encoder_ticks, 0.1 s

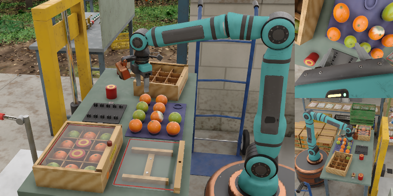R joints 4 -3 106 0 77 -48, 625 -39 928, 0 0 -100, -70 72 0, 68. Base. Camera 225 1265 1570, 25 -85 -46, -96 -27 -2
2093,2019,3252,2046,2919,1501,68,0,0,2048

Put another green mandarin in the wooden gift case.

2061,2016,3293,2051,2882,1531,68,0,0,2048
